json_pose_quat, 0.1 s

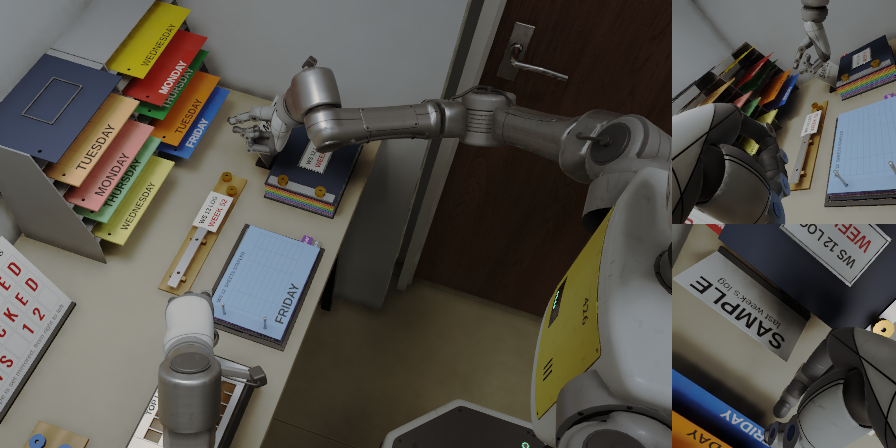R 748 -353 131, 95 1 -30, -30 0 -95, 0, tips 17 39 135, 18 62 135, 7 47 80, -11 43 71. L 618 89 161, 13 -23 -96, -49 83 -27, 0, tips 25 -67 94, 24 -59 110, 6 -43 69, -11 -41 63. Base. Camera 346 483 1128, 12 -56 -82, -95 -31 8
{"right": {"position": [0.748, -0.353, 0.131], "rotation": [0.421, -0.571, 0.570, -0.414], "gripper": 0.000, "thumb": [0.017, 0.039, 0.135], "index": [0.018, 0.062, 0.135], "middle": [0.007, 0.047, 0.080], "ring": [-0.011, 0.043, 0.071]}, "left": {"position": [0.618, 0.089, 0.161], "rotation": [0.034, -0.259, 0.956, -0.130], "gripper": 0.000, "thumb": [0.025, -0.067, 0.094], "index": [0.024, -0.059, 0.110], "middle": [0.006, -0.043, 0.069], "ring": [-0.011, -0.041, 0.063]}, "base": [0.000, 0.000, 0.000]}

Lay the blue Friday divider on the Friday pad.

{"right": {"position": [0.780, -0.379, 0.115], "rotation": [0.394, -0.590, 0.587, -0.390], "index": [0.017, 0.062, 0.135], "middle": [0.006, 0.047, 0.080], "ring": [-0.011, 0.043, 0.072]}, "left": {"rotation": [0.034, -0.259, 0.956, -0.131], "thumb": [0.024, -0.066, 0.103], "index": [0.023, -0.051, 0.075]}}
